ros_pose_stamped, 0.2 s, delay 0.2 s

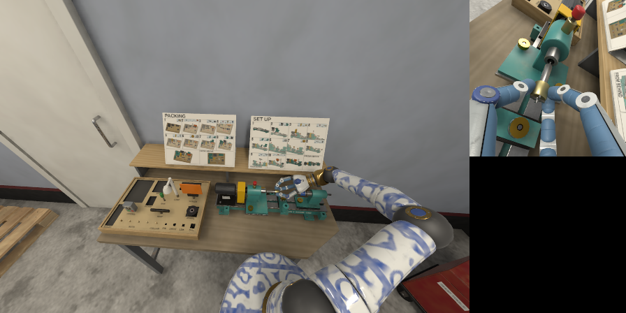R 516 -28 154, 1 85 -53, 100 0 1, 11, tips 0 -26 146, 5 4 145, -6 4 145. Base. Head 4 42. Camera 24 157 811, 74 5 -67, 7 -100 0
pose: {position: {x: 0.5164, y: -0.0279, z: 0.1540}, orientation: {x: -0.618, y: -0.619, z: -0.347, w: 0.339}}
gripper: {position: 0.0108}
thumb: {thumb_x: 0.0000, thumb_y: -0.0264, thumb_z: 0.1456}
index: {index_x: 0.0048, index_y: 0.0044, index_z: 0.1450}
middle: {middle_x: -0.0058, middle_y: 0.0043, middle_z: 0.1451}
base: {forward: 0.0000, left: 0.0000, turn_left: 0.000}
head: {pan: 0.068, tilt: 0.733}

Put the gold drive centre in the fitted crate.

pose: {position: {x: 0.5055, y: -0.0266, z: 0.1687}, orientation: {x: -0.617, y: -0.625, z: -0.348, w: 0.328}}
gripper: {position: 0.0149}
thumb: {thumb_x: 0.0000, thumb_y: -0.0043, thumb_z: 0.1358}
index: {index_x: -0.0195, index_y: -0.0112, index_z: 0.1245}
middle: {middle_x: 0.0154, middle_y: -0.0125, middle_z: 0.1261}
